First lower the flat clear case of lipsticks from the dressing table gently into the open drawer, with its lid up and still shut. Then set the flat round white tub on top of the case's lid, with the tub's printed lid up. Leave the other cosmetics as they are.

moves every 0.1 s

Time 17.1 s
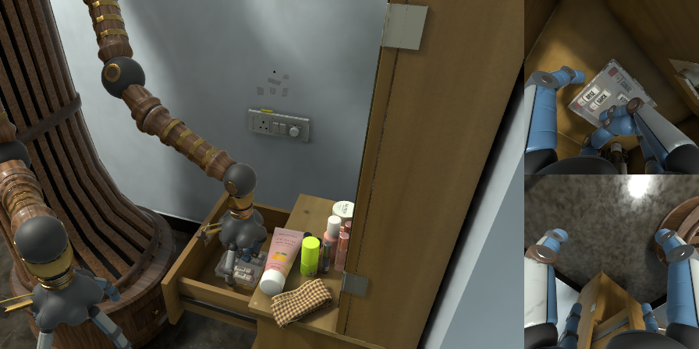C536 R407700381500600500534500594195t500390679i609500679m500609679r391500679e346643464 L488723454500600500406500534000t500485655i575500679m500524613r425500679e411612511

L499491502
L499481502
L499468502
L500458502
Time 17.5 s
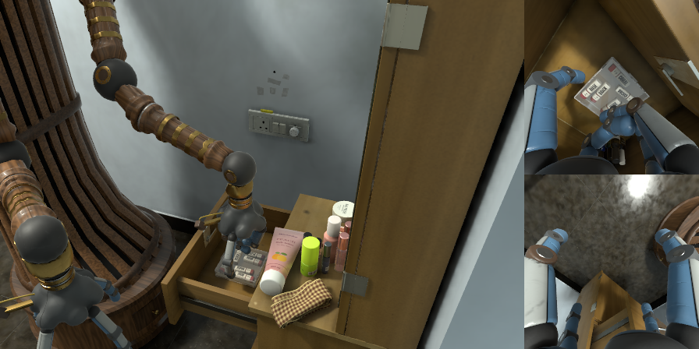C536 R407700381500600500534500594195t500390679i609500679m500609679r391500679e346643464 L488713454500600499406500534000t500485655i575500679m500524613r425500679e405613511

L500451502e484496490
L501447503e486493488
L504445504e493491489
L510447506501501500500e502489490
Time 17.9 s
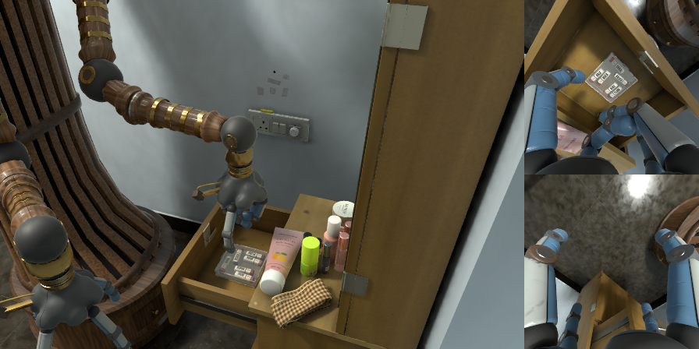C536 R407700380500600500534500594195t500390679i609500679m500609679r391500679e346644464 L489690455500600499406501535000t500485655i575500679m500524613r425500679e398612507

L522454510500503498500e511489492
L534463514499506497500e518490495
L544475517498507496500e526492498
L549484519498507494500e530494502
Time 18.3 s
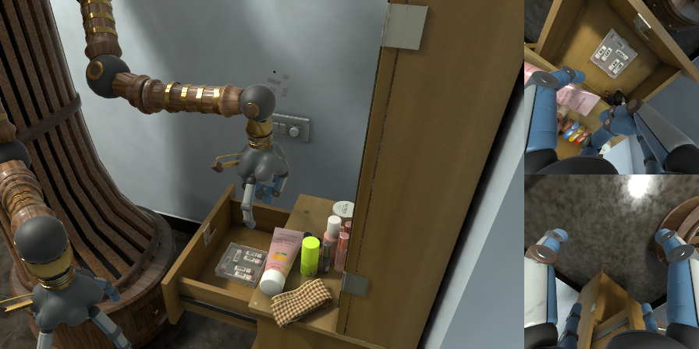C536 R407700381500600500534500594195t500390679i609500679m500609679r391500679e346644464 L505676461506600496410507543000t500485655i575500679m500524613r425500679e404608505

L551490519498508494500e531493504
L551493518497508494500
L551497516496509493500
L551500515495510492500
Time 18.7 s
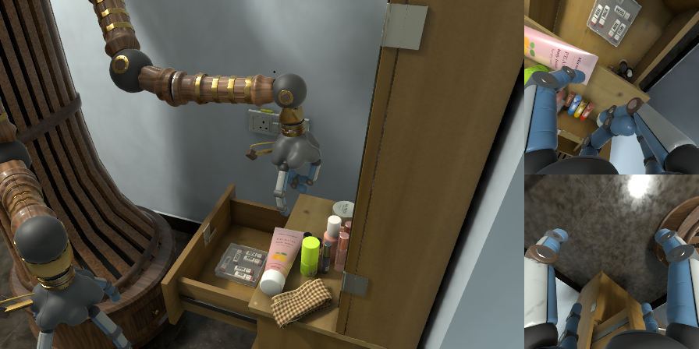C536 R407700381500600500534500594195t500390679i609500679m500609679r391500679e346644464 L529674468514599491417516554000t500485655i575500679m500524613r425500679e418605508

L551504513494511491500
L549506511493511491500
L542507509494510492500e529493512
L533506507495509494500
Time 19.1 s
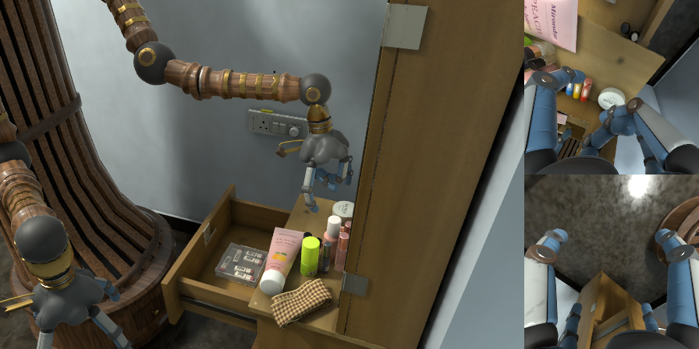C536 R407700381500600500534500594195t500390679i609500679m500609679r391500679e346644464 L549677472521596480429529565000t500485655i575500679m500524613r425500679e432603514

L523504504496506495500
L515502503497503496500
L506501501498502498500
L501500501
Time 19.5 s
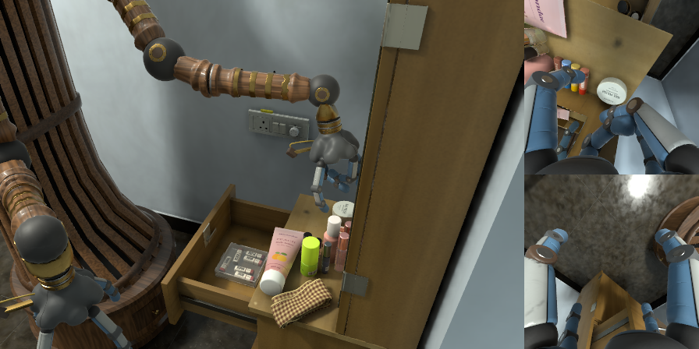C536 R407700381500600500534500594195t500390679i609500679m500609679r391500679e346644464 L555678473523594476434534567000t500485655i575500679m500524612r425500679e438601516

hold
hold
L499499501i488500500r512500500
hold
Li488500500r512500500
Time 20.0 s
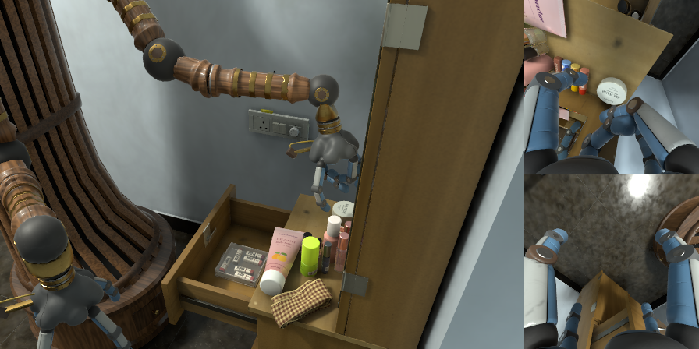C536 R407700381500600500534500594195t500390679i609500679m500609679r391500679e346644464 L555678473524594476434534567000t500485655i567500679m500524613r433500679e438601517

Li490500500r510500500
Li490500500r509500500
Li493500500r507500500
hold
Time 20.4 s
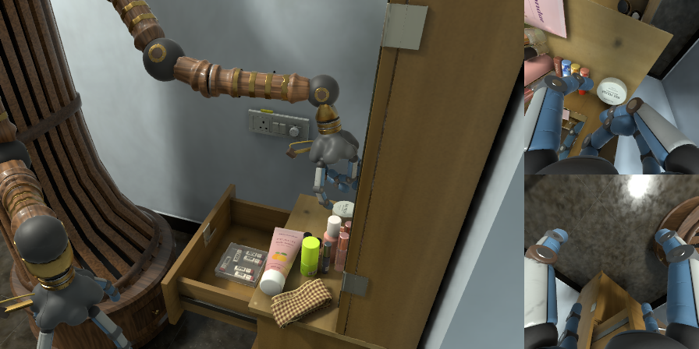C536 R407700381500600500534500594195t500390679i609500679m500609679r391500679e346644464 L555678473524594476434534567000t500485655i556500679m500524613r443500679e438601517

hold
hold
L502506499499503499500
L504514497499506499500
